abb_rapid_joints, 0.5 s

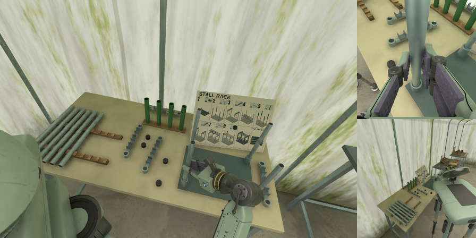R joints 65 72 -52 107 -48 95 -45, 616 23 176, -15 84 -53, 98 17 0, 18. Torso joints 569. Base. Camera 344 -230 781, 43 57 -70, 84 -53 9
MoveAbsJ [64.6,71.8,-51.9,107.5,-47.7,95.4,-44.6], vmax, fine, tool0;
g_MoveTo 18.0;
Set_torso [569.3];
Set_base [0.0,0.0,0.0];

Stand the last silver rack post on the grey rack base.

MoveAbsJ [65.3,69.6,-53.5,108.6,-49.5,95.2,-45.7], vmax, fine, tool0;
g_MoveTo 0.5;
Set_base [0.0,-0.2,0.0];
